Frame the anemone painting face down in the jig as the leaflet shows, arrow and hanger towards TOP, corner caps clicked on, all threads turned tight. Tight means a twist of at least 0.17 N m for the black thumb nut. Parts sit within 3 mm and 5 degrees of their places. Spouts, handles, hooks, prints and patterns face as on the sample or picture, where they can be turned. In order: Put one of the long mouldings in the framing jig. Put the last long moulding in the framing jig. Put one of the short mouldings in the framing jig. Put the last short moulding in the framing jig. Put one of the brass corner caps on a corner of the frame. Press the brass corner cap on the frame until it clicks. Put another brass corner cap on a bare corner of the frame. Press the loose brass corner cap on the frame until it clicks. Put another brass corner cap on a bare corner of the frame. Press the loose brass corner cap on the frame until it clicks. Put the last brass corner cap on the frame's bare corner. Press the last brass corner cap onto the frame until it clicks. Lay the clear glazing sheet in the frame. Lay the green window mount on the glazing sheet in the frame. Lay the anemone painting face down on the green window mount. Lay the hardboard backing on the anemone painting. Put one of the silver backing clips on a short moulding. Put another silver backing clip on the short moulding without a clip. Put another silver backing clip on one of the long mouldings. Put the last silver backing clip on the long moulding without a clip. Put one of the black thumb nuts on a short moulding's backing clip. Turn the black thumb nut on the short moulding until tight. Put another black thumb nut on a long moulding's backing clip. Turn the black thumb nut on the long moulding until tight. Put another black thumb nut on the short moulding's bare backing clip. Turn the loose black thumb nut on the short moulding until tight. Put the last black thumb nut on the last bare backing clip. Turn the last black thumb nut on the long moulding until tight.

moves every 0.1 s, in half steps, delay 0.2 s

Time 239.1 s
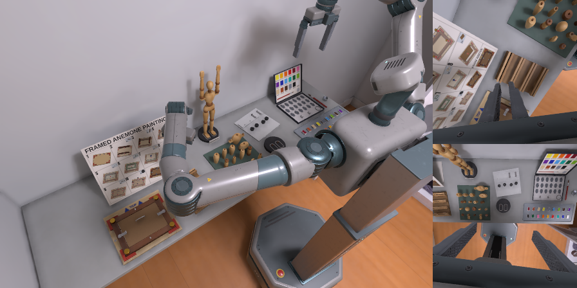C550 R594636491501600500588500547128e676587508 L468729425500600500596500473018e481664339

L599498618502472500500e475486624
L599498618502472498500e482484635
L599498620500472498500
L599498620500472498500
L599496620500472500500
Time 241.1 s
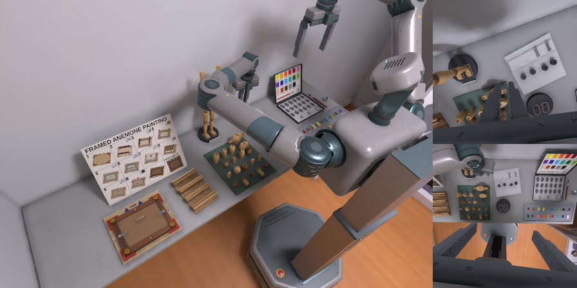C550 R595636491500600500588500547128e676587508 L541734520500600499589500545018e497659445

L568610583502472500500
L564612579502472500500
L562612577502474500500
L559606573502474500500
L550592562502478500500
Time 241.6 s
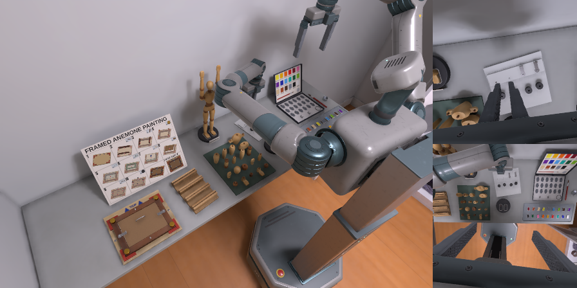C550 R595636491500600500588500547128e676586508 L555754537500600499579501561018e514670462

L539572547502484500500
L524544530504490502500
hold
hold
hold
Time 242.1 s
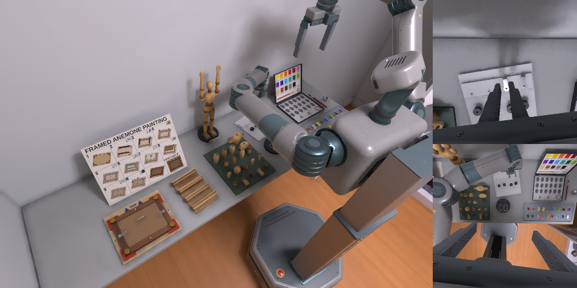C550 R595636491500600500588500547128e676586508 L563769548500600499571501571018e531682471

L500500498
hold
hold
hold
L498498496
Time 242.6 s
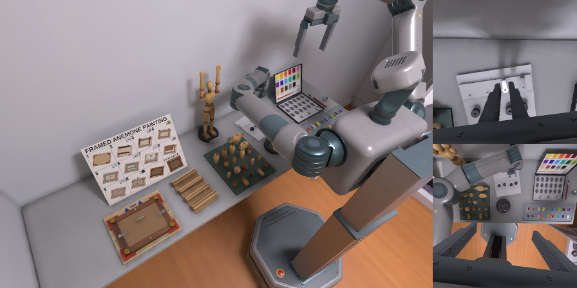C550 R595636491500600499588500547128e676586508 L564770549499600500571500571018e532682472

L496500496
hold
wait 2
L498512498
L498526498e512514505
L500538498
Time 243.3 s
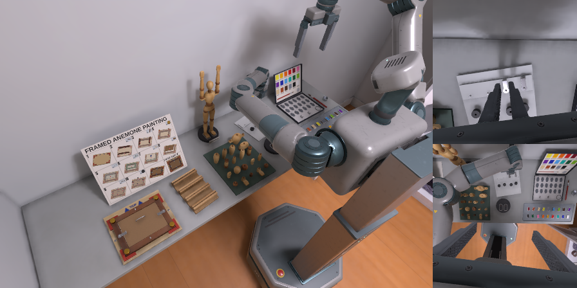C550 R595636491500600499588500547128e676586508 L563770548499600500571500571018e531683471

L500542498
L500538498500498498500
L500532496
L500520496
L500510498500500500500
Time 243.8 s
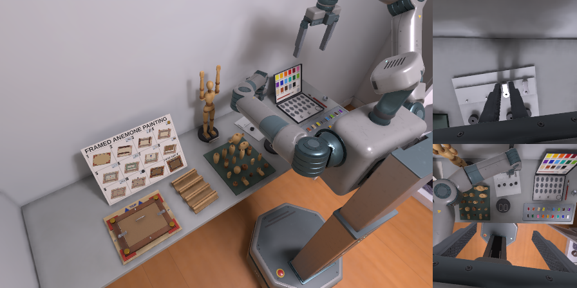C550 R595636491500600499588500547128e676587508 L563777548500600500570500571018e533686472

hold
hold
hold
L500500498500500500482
hold
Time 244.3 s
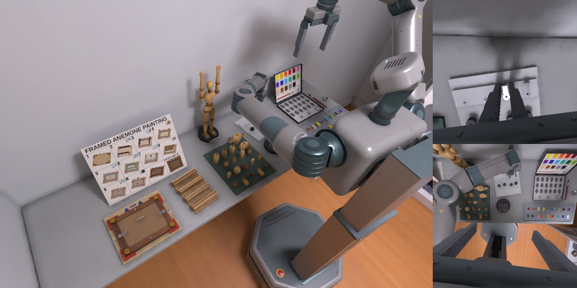C550 R595636491500600500588500547128e676587508 L563779548500600500570500571018e534688472

hold
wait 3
L500476496
L498450494
L489416483
L478394466500502500500e441434480
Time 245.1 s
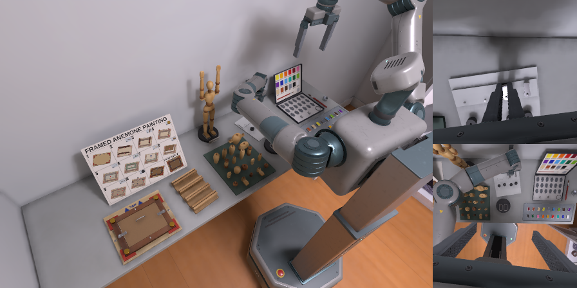C550 R595636491500600499588500547128e676587508 L563778548500600500570500571011e534688472

L464386445e420424466
L451386426
L442396411498502500500
L435408399498504500500
L428428388
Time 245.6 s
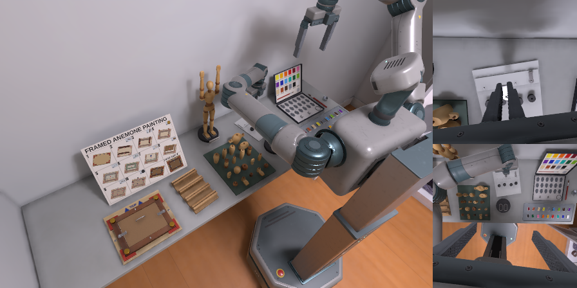C550 R595636491500600499588500547128e676587508 L557759540500600501571500571011e521675467

L423448380498504500500
L419470376e400478394
L417484373e406484391
L415494371498502498500e412488385
L415500371
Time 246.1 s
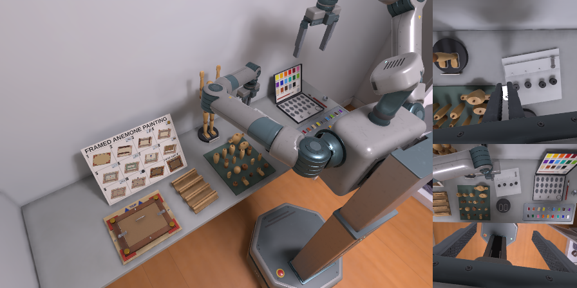C550 R595636491500600499588500547128e676587508 L543747519499600501572500569011e501667449

L415500371498504500500
L417498371
L417498371498504500500
L417498371
L419498374498504500500e452500360
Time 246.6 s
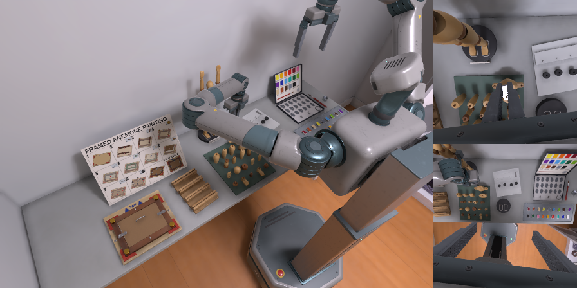C550 R594636491500600499588500547128e676587508 L527747494500600501574499568011e484665425

L419498374e460498359
L419498374e469496357
L417498373498502502500e477498354
L417498373e485500350
L419498374500504500500e493502349
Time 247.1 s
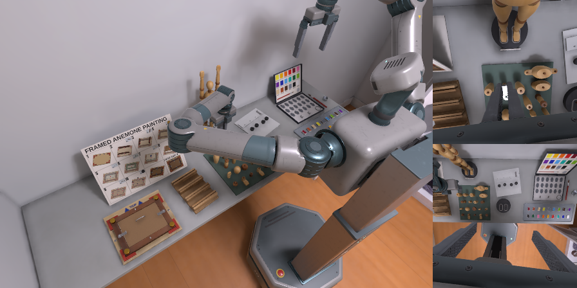C550 R594636491500600500588500547128e676587508 L511747469500600501575499566011e475665396

L419498374e503502350
L419498374500504500500
L419498374
L419498374
L419498374498502502500
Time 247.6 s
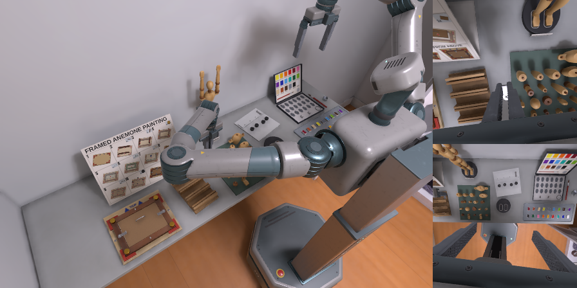C550 R594636491500600500588500547128e676587508 L494747445501600501576499564011e474665365

L419498374
L417498373498504502500
L417498373
L417498373
L417498373500502500500e554506402
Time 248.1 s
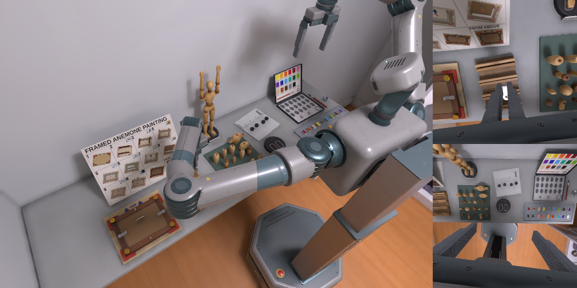C550 R594636491500600500588500547128e676587508 L478747420500600500578500563011e481666338

L419498374e553510410
L419498374500504500500e550512422
L419498374e547508429
L419498374498504502500e545504437
L419500374e542504445
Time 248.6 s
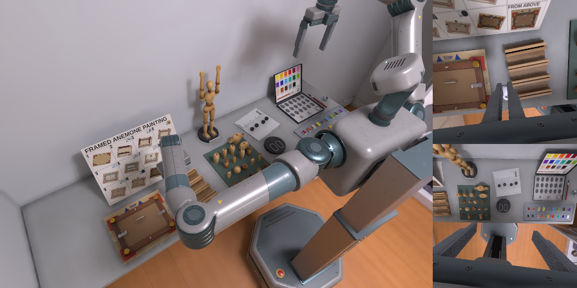C550 R594636491500600500588500547128e676587508 L462747396501600501579499562011e492667318

L419504376e533504458
L421520378500502502500e529506466
L424540384500504502500
L432564395
L441580405
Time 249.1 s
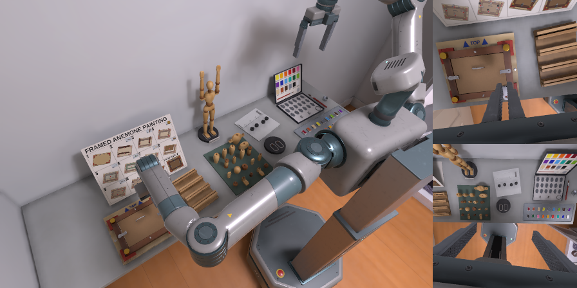C550 R594636491500600500588500547128e676587508 L446749371501600501580499560011e500668308

L454578424498502502500
L464564445
L478538466
L491518481
hold
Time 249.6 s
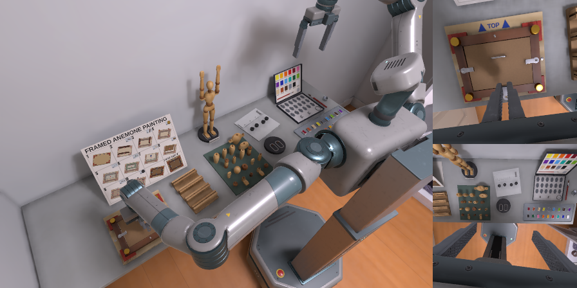C550 R594636491500600500588500547128e676587508 L435763356501600500581499559011e500669307

hold
hold
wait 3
L504496502
hold
L504496502
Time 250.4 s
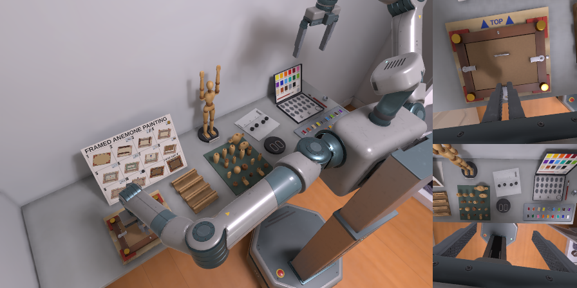C550 R594636491500600500588500547128e676587508 L435765354500600500581500559011e500669307

hold
hold
L508514495
L511530491e502508500
L511540489
L507540492
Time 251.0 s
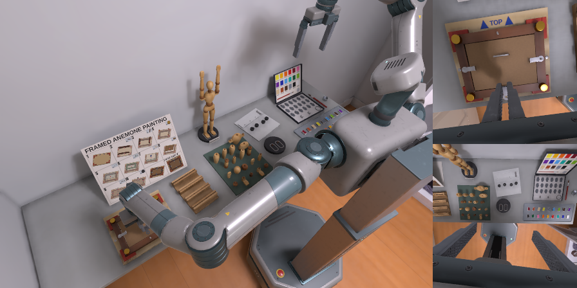C550 R594636491500600500588500547128e676587508 L435765354500600500581500559011e500669307

L504536496
L502532498
L502520500
hold
hold
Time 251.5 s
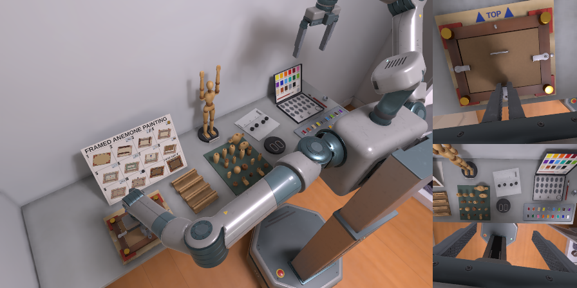C550 R594636491500600500588500547128e676587509 L436773353500600500581500559011e499670309

hold
hold
L502504498
L502508498
L502508500
L502504500500500500513
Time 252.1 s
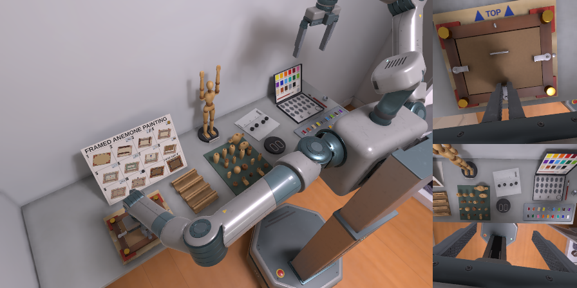C550 R594636491500600500588500547128e676587509 L436775353500600500581500559011e499670309

hold
hold
hold
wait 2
L502472498
L506444502500500500496
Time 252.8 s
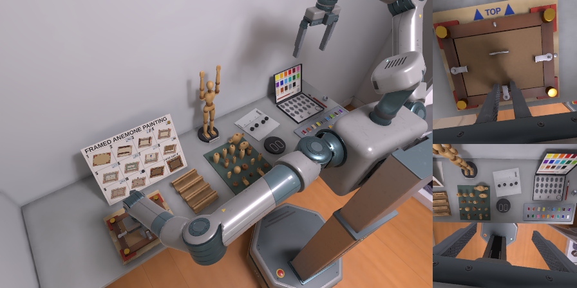C550 R594636491500600500588500547128e676587509 L436776353500600500581500559024e498670310

L517412519500494500500
L531394540500486500495
L547390566500478500500e513496485
L558394583500472500500e507500492
L569414599500470500500
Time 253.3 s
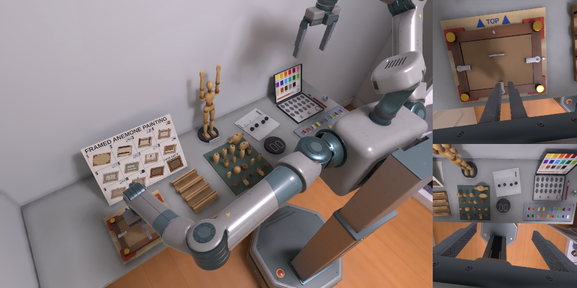C550 R594636491501600500588500547128e676587509 L438763357500600500579500562016e501668307

L578438612500470500500
L583462621500470500500
L587480625500470500500
L589492625500470500500
L591496627502470498500e453498565
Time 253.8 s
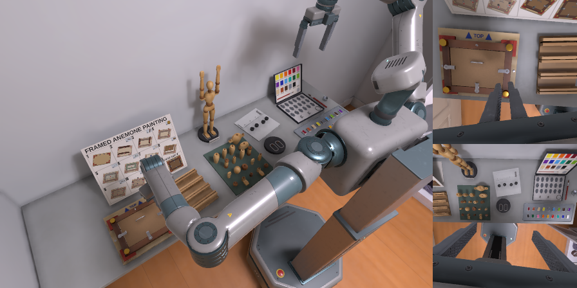C550 R594636491501600500588500547128e676587509 L451750377499600500565501576016e500668307

L591496629502470498500e448500574
L591496629502470498500
L591498627502470498500
L589498627502470500500
L589498627502470500500
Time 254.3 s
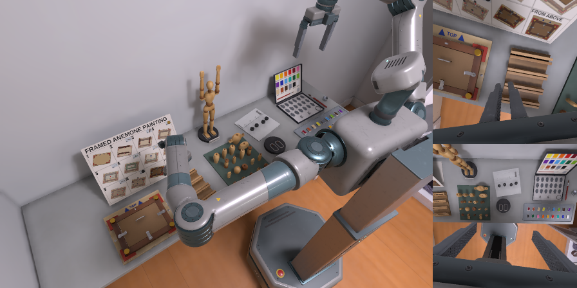C550 R594636491501600500588500547128e676587509 L468749402500600500548501588016e491667320

L589498627500470500500
L591498629500470498500
L591498627500470498500e455490643
L591498627502470498500e463490650
L591496627502470500500e469490652
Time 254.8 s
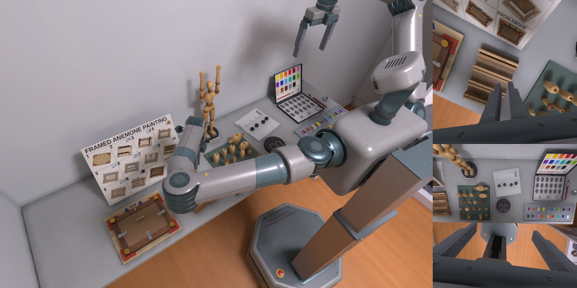C550 R594636491500600500588500547128e676587509 L485749428500600499530501595016e480665342

L591496627502470500500e480492657
L589496629502470500500e488494660
L589496629502470500500
L589496629502470500500
L591498627500470500500
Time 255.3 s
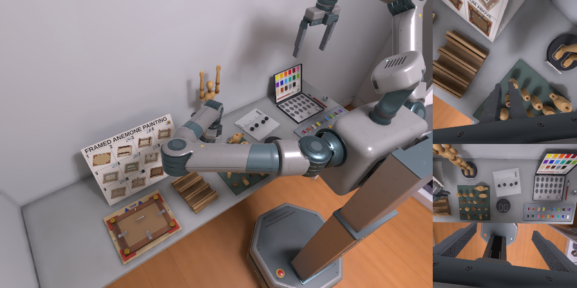C550 R594636491500600500588500547128e676586509 L501749453500600500510500600016e474664372

L591498627500470500500e524504658
L591498627500470500500e534502657
L591496627502470500500e543500652
L589496629502470500500e551502646
L589498627502470500500e559504643
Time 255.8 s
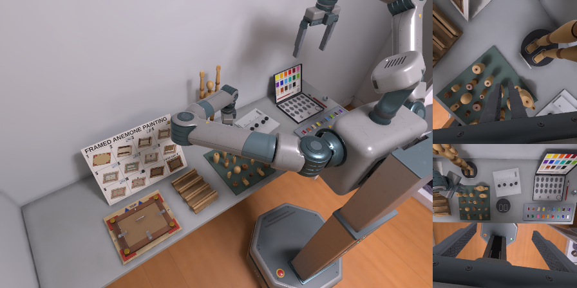C550 R594636491501600500588500547128e676586508 L518749478500600499489501599016e477664403

L589498627502470500500
L591498627502470500500
L591496627502470500500
L591496627502470500500
L589498627502472500500e597508622
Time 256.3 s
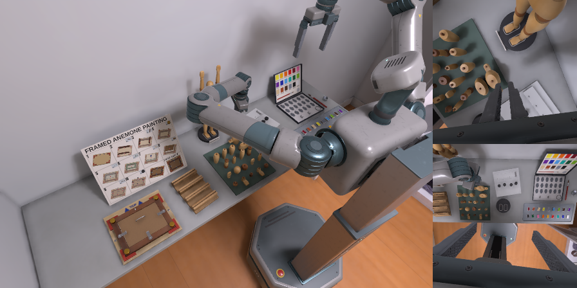C550 R594636491500600500588500547128e676586508 L534749503500600499469501595016e488664431

L589500627502472500500
L587504627502470500500
L587510625502470500500
L583530621502468500500
L580550614504468500500e630544588
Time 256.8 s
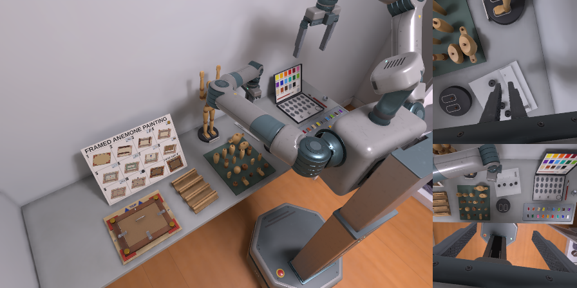C550 R595636491500600500588500547128e676587508 L551750529500600499451501587016e506666455

L572574604504470500500e633556578
L561588591504472502500
L549586572502476502500
L536570553502480502500
L520544532
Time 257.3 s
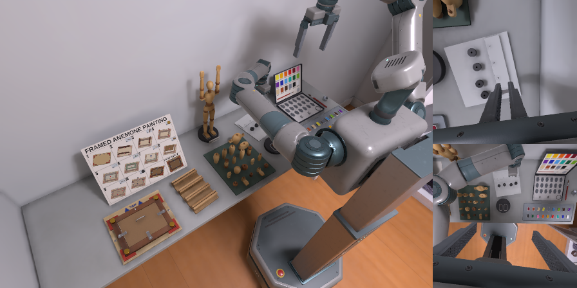C550 R595636491500600500588500547128e676586508 L565761550500600499434501575016e531674472

hold
hold
L500502498
hold
hold
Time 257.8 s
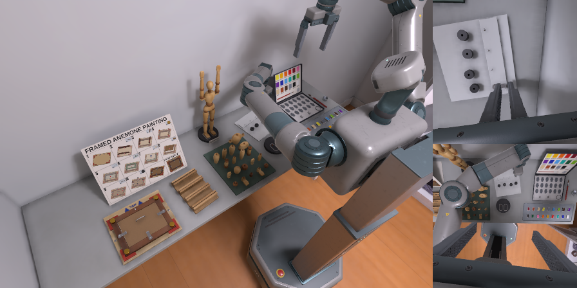C550 R595636491500600500588500547128e676586508 L569769556500600499429500570016e544681477

hold
hold
L498498496
L496498494
hold
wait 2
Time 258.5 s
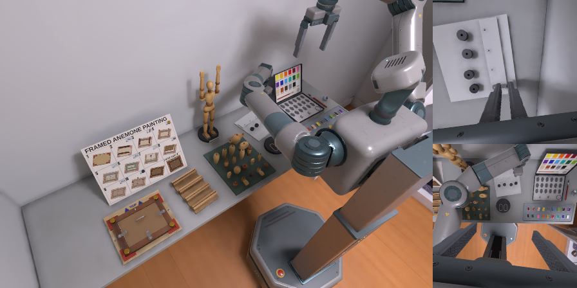C550 R595636491500600499588500547128e676586508 L569769556500600500429500570016e543682477

hold
L506510502
L511524509
L515536511
L513540509
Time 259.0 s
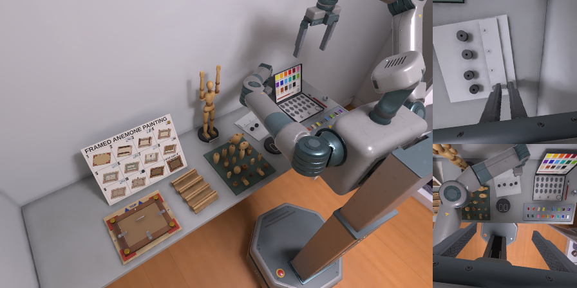C550 R595636491500600500588500547128e676586508 L569770556500600500429500570016e543682477

L508536505502500500500
L504532500
L500520500
L500510498
hold
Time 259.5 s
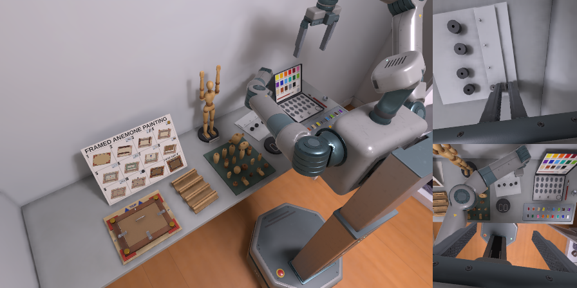C550 R595636491500600499588500547128e676586508 L571777558500600500429500570016e549687478

hold
L500498496500500500484
hold
hold
hold
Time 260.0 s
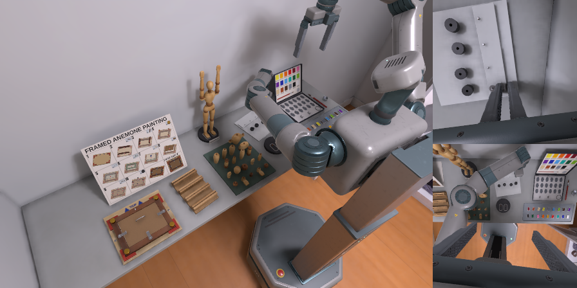C550 R595636491500600500588500547128e676586508 L571778558500600500429500571002e550688478

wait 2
L500472496
L498446494
L487414483500508500500e452444494
L474394468500518500500e425430484
L458384447500530500500e396422468
L445382432500540500500e383422455
